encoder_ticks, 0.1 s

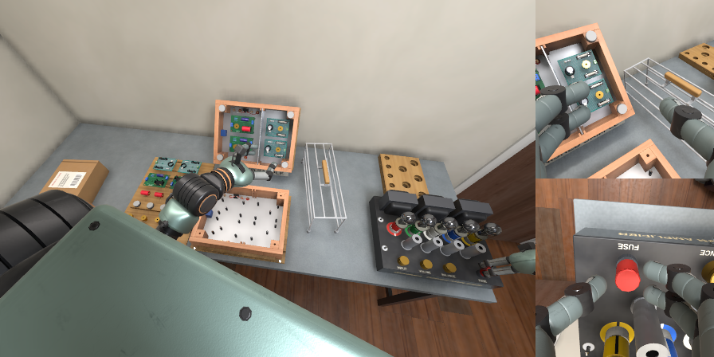R joints 30 32 53 28 -87 -133, 534 -515 915, 2 2 -100, -41 91 1, 30, tips 0 -24 145, 12 23 146, -12 23 147. L joints -26 16 140 14 -44 85, 471 219 1121, 91 -20 -38, -25 -96 -10, 59, tips 0 39 146, 12 -37 147, -12 -37 147. Torso joints 859. Base. Camera 116 30 1609, 50 24 -83, 43 -90 0
2395,2409,2651,2370,1058,535,30,0,-24,145,12,23,146,-12,23,147,1749,2233,3640,2209,1547,3018,59,0,39,146,12,-37,147,-12,-37,147,859,0,0,2048

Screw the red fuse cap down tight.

2403,2401,2630,2355,1067,348,30,0,-25,145,12,24,146,-12,23,147,1749,2232,3640,2209,1547,3017,59,0,39,146,12,-38,147,-12,-38,147,859,0,0,2048
